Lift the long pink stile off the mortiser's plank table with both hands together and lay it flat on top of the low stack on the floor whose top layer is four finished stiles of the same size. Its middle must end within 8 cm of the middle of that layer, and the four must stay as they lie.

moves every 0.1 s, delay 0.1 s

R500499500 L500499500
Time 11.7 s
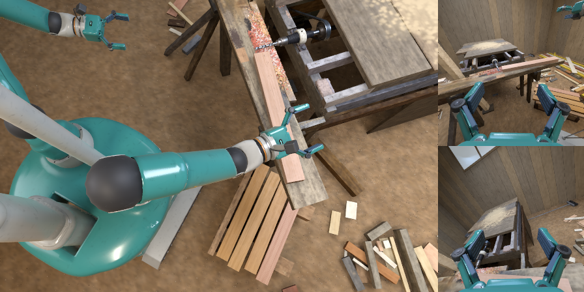C572 R557666320590507543537540416096e456613274 L420696417599515498496513401096e337628386

R500501500 L500501500
R500507500e500508500 L500507500e500508500
R500515499e499517500 L500514500e500516499
R500521499e500522500 L500521499e500522500
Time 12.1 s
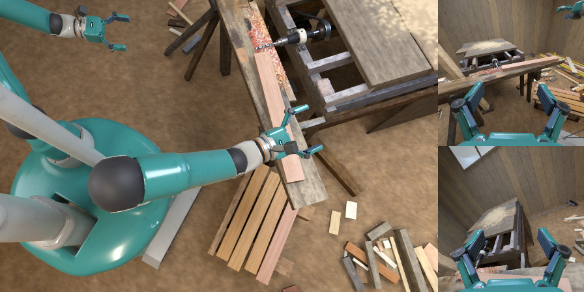C572 R557670320590507543537540416096e456616274 L420700417599515498496513401096e337632386

R500524500e504522501 L500525499e501524504
R500525500e505522501 L500525500e501524504
R500522500e501521500 L500521500e500522501
R499520499e500521500 L499520500e500521500
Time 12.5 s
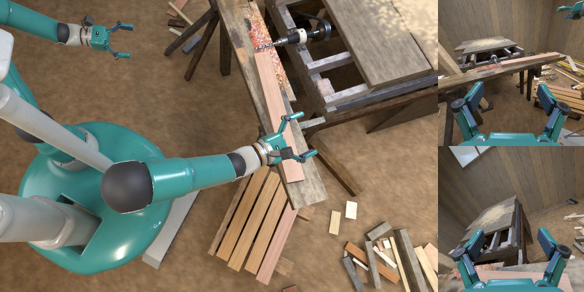C572 R558680320590507543537540416096e457626274 L420711417599515498496513401096e338642387

R499518499e499521500 L499519499e500521500
R500520500e500521500 L500520500e500521500
R500520500e500521500 L500519500e500521500
R500519500e499521500 L500518500e500520499
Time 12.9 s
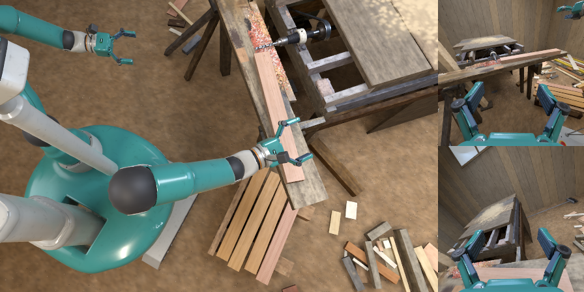C572 R557689320590507543537540416096e457635274 L420720417599515498496513401096e337651387

R500514500e496520499 L500514500e499518496
R500507500e495514499 L500508499e499512496
hold
hold
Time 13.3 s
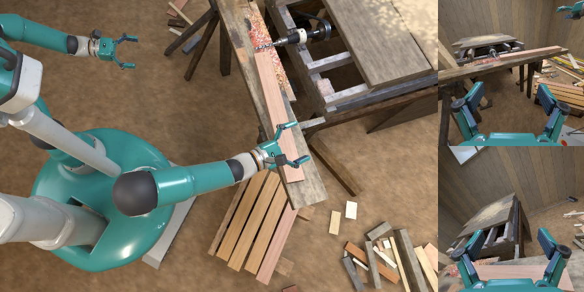C572 R557693320590507543537540416096e456641274 L420724417599515498496513401096e337656385

hold
hold
R501500501500500501500 L502500501500501500500
R509504509502498508500 L511500504499504501500
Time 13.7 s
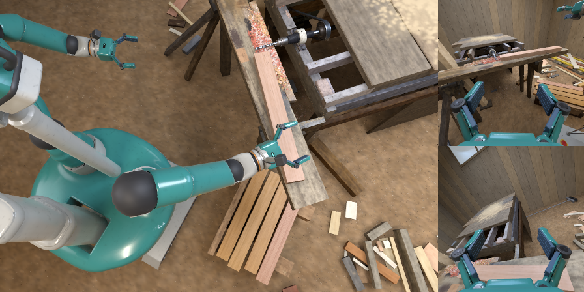C572 R558693320590508543537540416096e456641274 L420724417599515497495513401096e338656386

R518508520505497517500 L522501508499508501500
R525514527506497525500 L533504511498512502500
R526518528505499529500 L538505511498513503500
R519515520503501523500 L531504507499510503500
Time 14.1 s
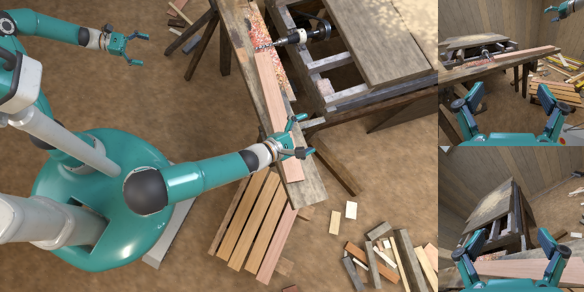C572 R567699330582532547524556421096e464642276 L433726421597518481479510403096e347661394

R511510510501503515500 L520502503500506502500
R505507505500503511500 L513501501500503502500
R506507505500503510500 L513501501500503502500
R506508507500502510500 L514502501500504502500
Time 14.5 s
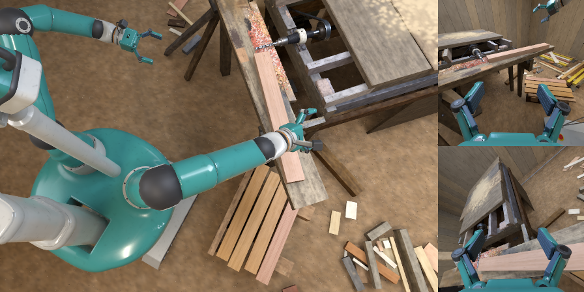C572 R571703334576547544509560421096e470644278 L440727422594521474472509404096e353664397

R505508509500502510500 L514502502500504501500
R506511509500505513500 L519503501499505502500
R510519508498511519500 L530505501500507504500
R512525509495516523500 L540508499500509506500
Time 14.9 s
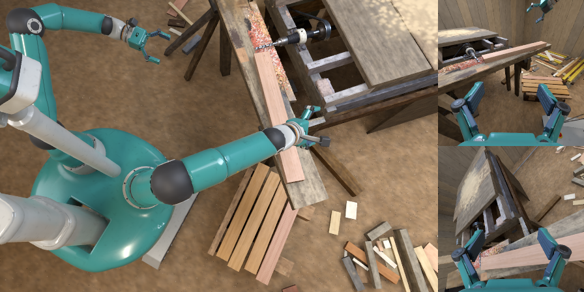C572 R574709337568563538490559420096e477646282 L449729423591525466463507407096e360669400

R509528509493520524500 L544510497501510507500
R504529508492522523500 L544510495501509507500
R500529506489525521500 L543510493502507508500
R495528505487526518500 L543510491502506508500
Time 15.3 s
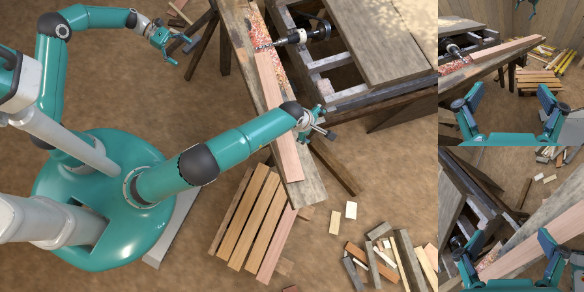C572 R577722341550586510447539425096e490654295 L468734421582535455451503413096e377677403

R490526505486527514500 L542510489503506507500
R486524505484528511500 L539510487503505507500
R482521506483527508500 L536509486503504507500
R480519506483525506500 L534509487503503506500
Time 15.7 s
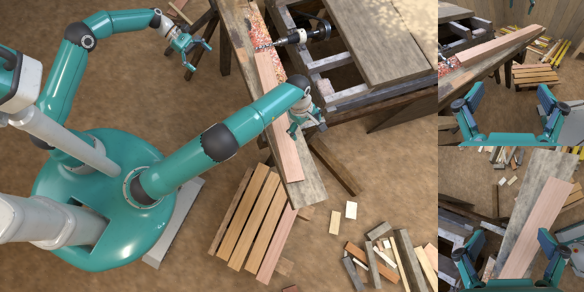C572 R571732344531591473416513447096e500667313 L485738416573545450443501418096e392686401

R479515506484522503500 L529508487503502505500
R479513506485519502500 L525506488503501505500
R480509505487515500500 L520504489503500504500
R483507505488512499500 L516504491502500503500
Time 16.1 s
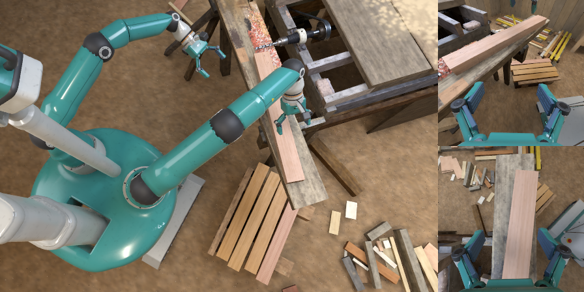C572 R563738347517583447404502471096e503679327 L496742411568553450441500419096e402692397

R486505503491510499500 L512503493502500502500
R489504503493507500500 L509501495
hold
R498499500499501500500 L501498498500500500500
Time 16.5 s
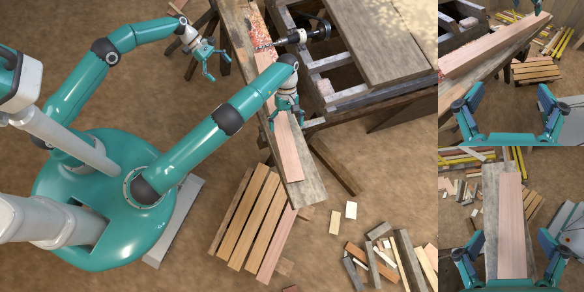C572 R558740348512577437402500481096e503685332 L500743409567555451441500419096e406694395

hold
hold
hold
hold
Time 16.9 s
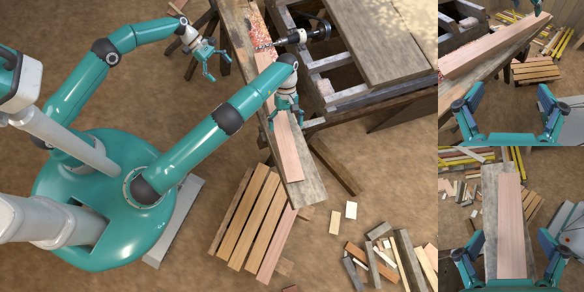C572 R558740348512577437402500482096e503685332 L501743409567555451441500419096e406694395

hold
R499498499
L499497499
hold
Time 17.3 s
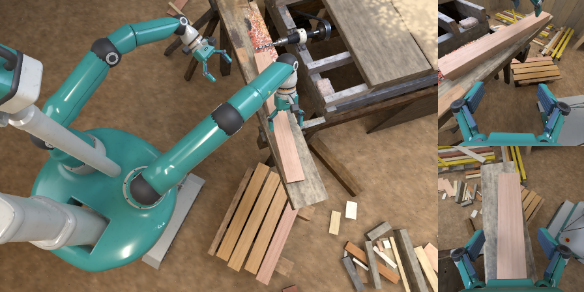C572 R558740348512577437402500482096e503684332 L500743409567555451441500419096e406694395

R500498499
hold
R500499499
R500507497
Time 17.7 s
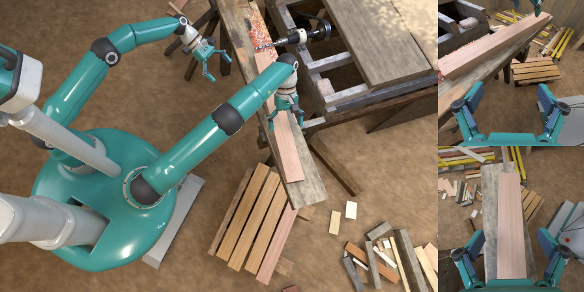C572 R558740348512577437402500482096e503684332 L500743409567555451441500419096e405694395

R502519495
R503526493
R502525493
R501520493
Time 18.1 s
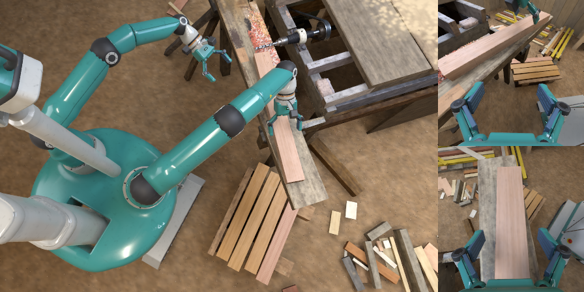C572 R559750345511577437402500482096e505687331 L500743409567555451441500419096e405694395

R501516493
R501512495
R500508496
R500504497
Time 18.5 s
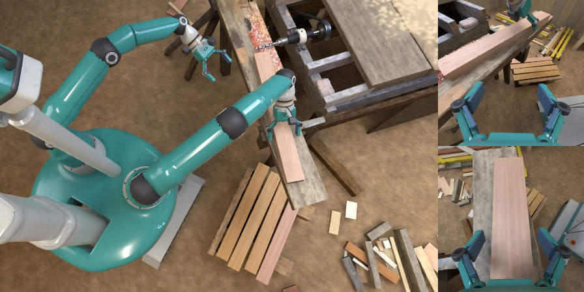C572 R560756343512577437402500482096e506688330 L500743409567555451441500419096e405694395

hold
hold
R500498500500500500460
R500498500500500500460
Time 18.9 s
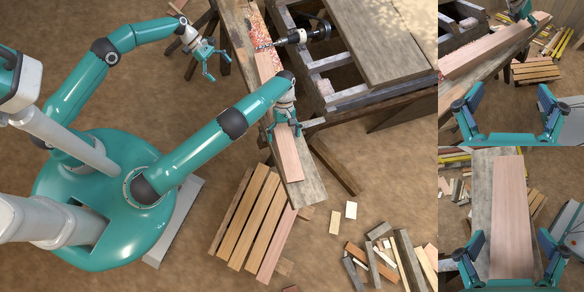C572 R560756343512577437402500482096e506688330 L500743409567555451441500419096e405694395

R500499500500500500460
R499499499500500500460
R499499499500500500460
R500498499500500500460
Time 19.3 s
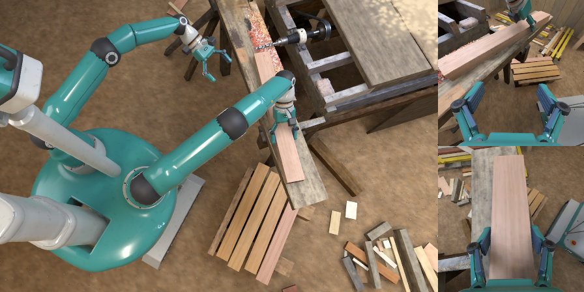C572 R560756343512577437402500482067e506688330 L500743409567555451441500419096e405694395

R500502500500500500490
R500498500500500500490
R499497500501500500490
R500497499
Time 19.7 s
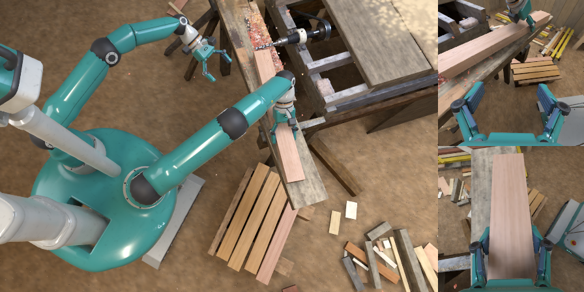C572 R560757343511577437402500482067e506688330 L500743409567555451441500419096e405694395

hold
hold
hold
hold
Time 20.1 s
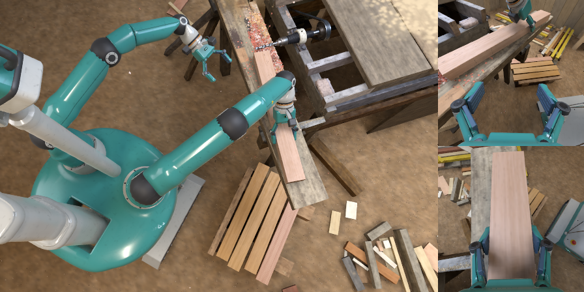C572 R560757343511577438402500482067e506688330 L500743409567555451441500419096e405694395

hold
hold
hold
R499496500
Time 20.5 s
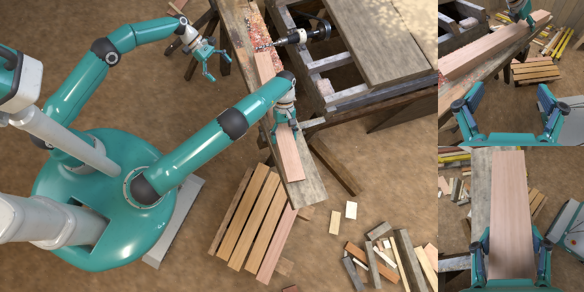C572 R560757343511577438402500482067e506688330 L500743409567555451441500419096e405694395

hold
R499496500
R499496500
hold
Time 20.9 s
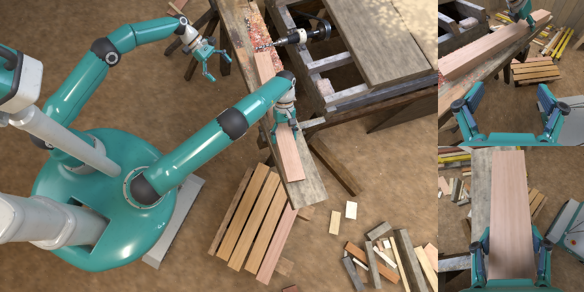C572 R560756343511577437402500482067e506688330 L500743409567555451441500419096e405694395

hold
hold
hold
hold
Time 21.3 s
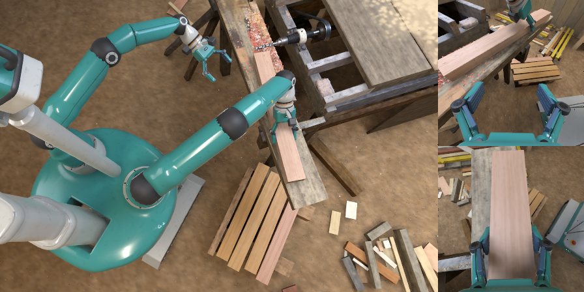C572 R560756343511577437402500482067e506688330 L500743409567555451441500419096e405694395

hold
hold
hold
hold
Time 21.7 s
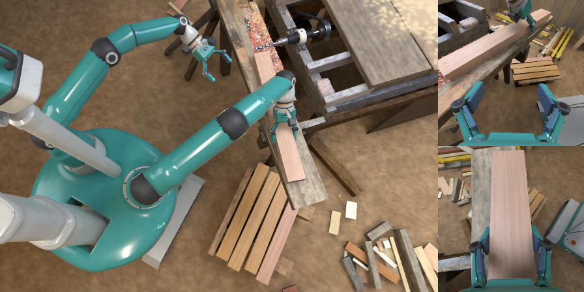C572 R560756343511577437402500482067e506688330 L500743409567555451441500419096e405694395

R503497501500496500500
R507497502500491500500
R510497503500486500500
R511497503500484500500
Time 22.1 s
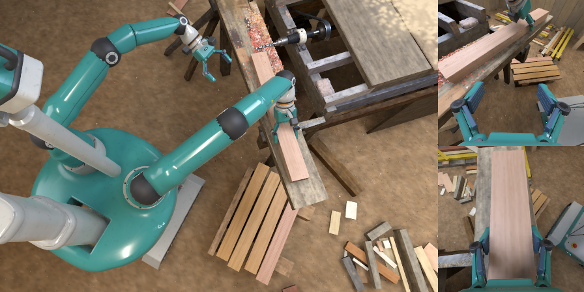C572 R563756344518577439404500471067e506687329 L500743409567555451441500419096e405694395

R512497504500484500500
R512498505500484500500
R511497506500485500500
R510497506500485500500
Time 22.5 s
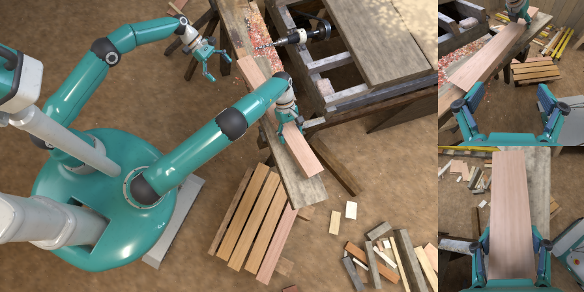C572 R568757346531577445413500451067e505684328 L500743409567555451441500419096e405694395

R510497507500484500500
R510497508500484500500
R509497508500484500500
R508497508500485500500
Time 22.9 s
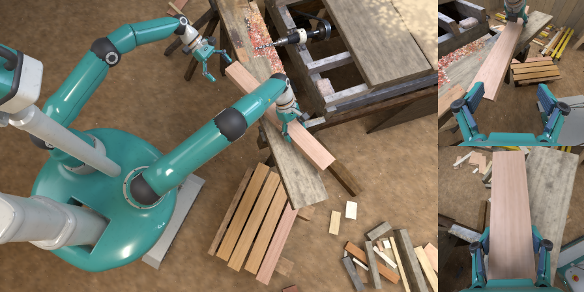C572 R572757349543577453427500432067e505682327 L500743409567555451441500419096e405694395

R507497507500487500500
R506497507500489500500
R504497506500491500500
R502497504501493500500
